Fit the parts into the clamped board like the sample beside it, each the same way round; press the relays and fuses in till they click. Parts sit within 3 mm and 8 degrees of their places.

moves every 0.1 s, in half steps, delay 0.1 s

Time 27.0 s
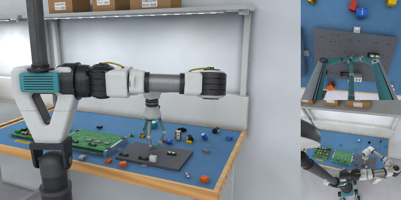C514 R501638573500600500566500425006t500488699i505506697m494505697e551549502

R440488512500526500500
R410484518500538500500
R390482521500546500500
R380480522500550500500
R378478522502554501500
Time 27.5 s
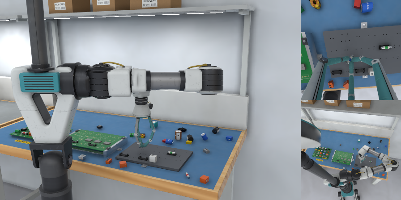C514 R487636577500600500547500412006t500488699i505506697m494505697e552548516

R378480522501554503500
R378480522501554503500e460488642
R376480521499554502500e445486649
R376478521500554500500e433484649
R377478519500554500500
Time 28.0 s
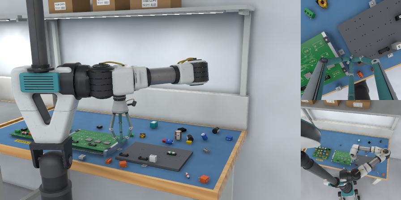C514 R461632582500600500511500401006t500488699i505506697m494505697e545546549

R378480518500554500500
R380482519499554502500
R383484518502552501500
R397490516502546501500e415496587
R414500511502538501500
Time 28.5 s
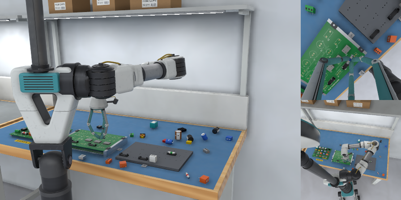C514 R436628586500600500473500404006t500488699i505506697m494505697e525544578

R442516506499526502500
R466528503499516502500
R486524500
R496514499502502501500
hold
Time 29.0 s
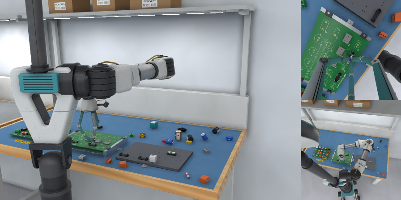C514 R427632588500600499458499409006t500488699i505506697m494505697e514546589

hold
hold
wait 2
R495502494
R494508491
R494512491
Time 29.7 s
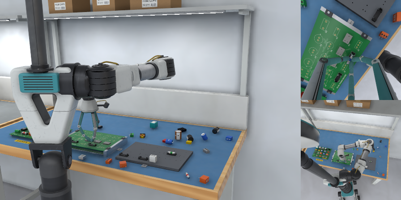C514 R427633588499600500458500409006t500488699i505506697m494505697e514546589

R496510495
R497508498
hold
R497504498
hold
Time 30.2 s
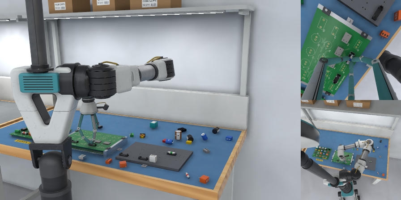C514 R426635587499600500458500409006t500488699i505506697m494505697e514548589

R498502496
R498502499
hold
hold
R498500496
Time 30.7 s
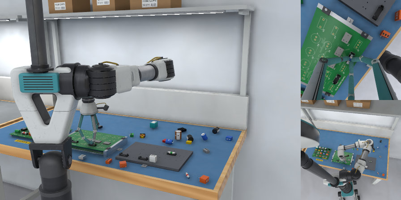C514 R426635587499600500458500409005t500488699i505505697m495505697e514548589

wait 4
R497498498
R497496498
R498494496
hold
hold
hold
Rt500506499i498496499m502496500
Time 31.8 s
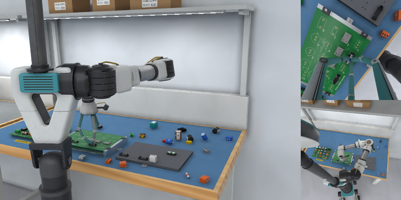C514 R426635587499600500458500409005t500488698i505505697m495505697e514548589

hold
R498500499
R498502499
hold
R497504498
